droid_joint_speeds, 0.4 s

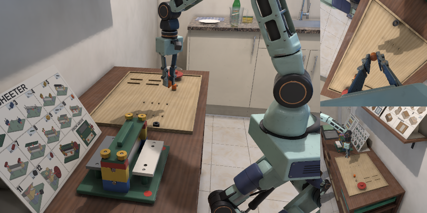R joints 28 20 -20 100 7 61 8, 370 -332 144, 0 -1 -100, 85 52 0, 22. Torso joints 239. Base. Camera 503 747 548, -8 -90 -44, -100 9 -1

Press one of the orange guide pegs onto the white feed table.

[-0.41, -0.30, 0.13, 0.28, -0.14, -0.01, 0.45, 0.93, 0.000, 0.000, 0.000, 0.000]
